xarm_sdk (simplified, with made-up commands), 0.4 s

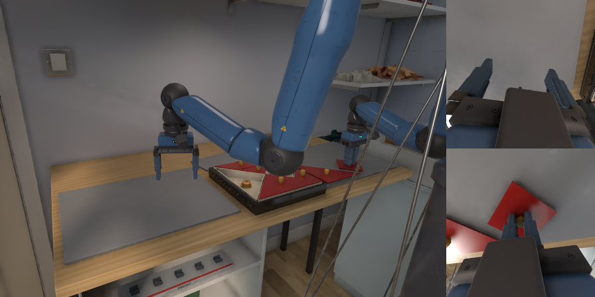R 455 -227 32, -1 0 -100, 24 -97 0, 15. L 358 461 87, 0 0 -100, -15 -99 0, 94. Base. Camera -404 554 438, 90 -27 -33, -28 -96 3
right.set_servo_cartesian([454.8, -226.8, 31.7, -179.9, 0.3, 14.1])
right.set_gripper_position(138)
left.set_servo_cartesian([358.3, 461.2, 86.7, -179.9, 0.0, -8.5])
left.set_gripper_position(850)
base.move(0.0, 0.0, 0.0)

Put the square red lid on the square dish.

right.set_servo_cartesian([455.0, -226.7, 37.4, -179.9, 0.3, 14.1])
right.set_gripper_position(61)
left.set_servo_cartesian([358.4, 461.2, 86.6, -179.8, -0.1, -8.5])
